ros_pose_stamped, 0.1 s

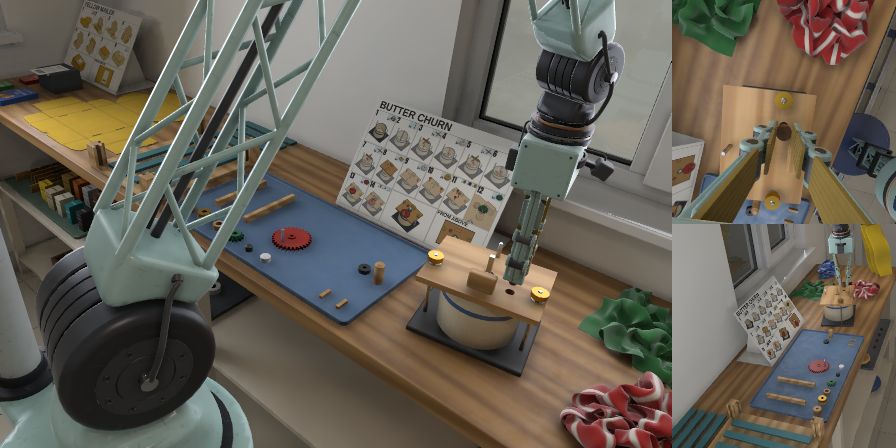R 638 -177 192, -1 0 -100, -99 -16 1, 22. Base. Camera -148 -395 716, 67 53 -53, 65 -76 7
pose: {position: {x: 0.6385, y: -0.1771, z: 0.1920}, orientation: {x: 0.762, y: -0.647, z: -0.003, w: 0.004}}
gripper: {position: 0.0219}
base: {forward: 0.0000, left: 0.0000, turn_left: 0.000}

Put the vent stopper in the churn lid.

pose: {position: {x: 0.6383, y: -0.1769, z: 0.1779}, orientation: {x: 0.762, y: -0.647, z: -0.002, w: 0.001}}
gripper: {position: 0.0000}
base: {forward: 0.0000, left: -0.0001, turn_left: 0.000}
